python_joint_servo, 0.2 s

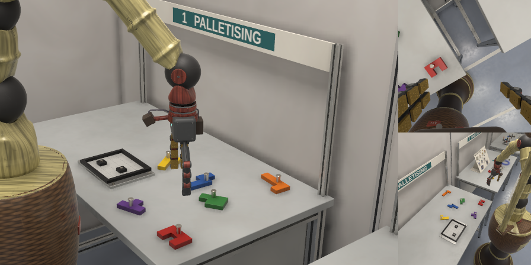R joints 20 4 27 109 0 40 -20, 473 -157 252, 0 0 -100, 0 -100 0, 132. Torso joints 348. Base. Camera 330 -1389 888, 14 92 -38, 99 -14 1
arm.servo_j([0.347, 0.071, 0.473, 1.901, 0.001, 0.695, -0.348])
arm.gripper.move(0.132)
torso.move(0.348)
base.move(0.000, 0.000, 0.000)

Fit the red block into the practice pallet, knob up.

arm.servo_j([0.347, 0.070, 0.473, 1.901, 0.002, 0.694, -0.349])
base.move(0.017, 0.002, 0.000)
